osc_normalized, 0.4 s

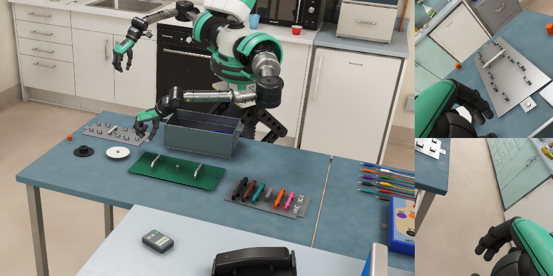R 449 -330 972, -1 0 -100, 97 26 0, 25, tips 15 27 125, 24 67 126, 6 66 125, -10 40 66, -21 39 60. L 559 252 907, 7 -7 -100, -67 74 -10, 18, tips 15 -30 125, 24 -63 125, 7 -63 126, -10 -40 66, -21 -39 60. Base. Camera 1170 1825 1750, -43 -78 -45, -89 46 6

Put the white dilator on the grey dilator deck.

[0.000, 0.000, 0.000, 0.000, 0.000, 0.000, 0.48, 0.000, 0.000, 0.000, 0.000, 0.000, 0.000, 0.000, 0.000, 0.000, 0.000, 0.000, 0.000, 0.000, 0.000, 0.000, 0.237, -0.519, -0.029, -0.042, -0.041, 0.020, 0.63, 0.000, 0.000, 0.000, 0.000, 0.000, 0.000, 0.000, 0.000, 0.000, 0.000, 0.000, 0.000, 0.000, 0.000, 0.000, 0.000, 0.000, 0.000]
